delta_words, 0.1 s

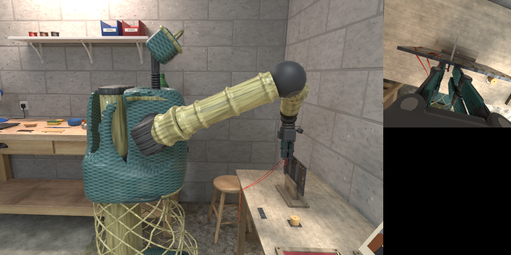R 496 410 1195, 4 100 0, -4 0 -100, 18. Base. Camera 1326, 0 22 98, 100 0 0

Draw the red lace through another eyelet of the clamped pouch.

R left 3 up 17 B500500500
